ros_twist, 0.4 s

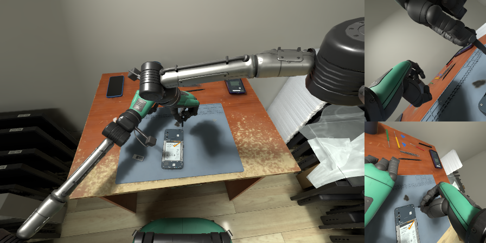R 471 5 849, -12 -1 -99, 74 -67 -8, 0, tips 13 38 125, 21 48 122, 4 54 123, -9 33 67, -19 34 62. L 582 95 824, 73 -26 -63, -52 38 -76, 10, tips 17 -29 107, 18 -65 108, 6 -43 74, -10 -40 66, -21 -40 60. Base. Head 0 44. Camera 148 1 1258, 60 0 -80, 0 -100 0

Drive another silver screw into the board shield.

right_twist: {linear: {x: -0.013, y: 0.006, z: 0.000}, angular: {x: 0.02, y: -0.02, z: 2.05}}
right_gripper: {position: 0.000}
right_thumb: {thumb_x: 0.000, thumb_y: 0.000, thumb_z: 0.000}
right_index: {index_x: 0.000, index_y: 0.000, index_z: 0.000}
right_middle: {middle_x: 0.000, middle_y: 0.000, middle_z: 0.000}
right_ring: {ring_x: 0.000, ring_y: 0.000, ring_z: 0.000}
right_little: {little_x: 0.000, little_y: 0.000, little_z: 0.000}
left_twist: {linear: {x: 0.000, y: 0.000, z: 0.000}, angular: {x: 0.00, y: 0.00, z: 0.00}}
left_gripper: {position: 0.010}
left_thumb: {thumb_x: 0.000, thumb_y: 0.000, thumb_z: 0.000}
left_index: {index_x: 0.000, index_y: 0.000, index_z: 0.000}
left_middle: {middle_x: 0.000, middle_y: 0.000, middle_z: 0.000}
left_ring: {ring_x: 0.000, ring_y: 0.000, ring_z: 0.000}
left_little: {little_x: 0.000, little_y: 0.000, little_z: 0.000}
cmd_vel: {linear: {x: 0.000, y: 0.000}, angular: {z: 0.000}}
head: {pan: 0.00, tilt: 0.00}
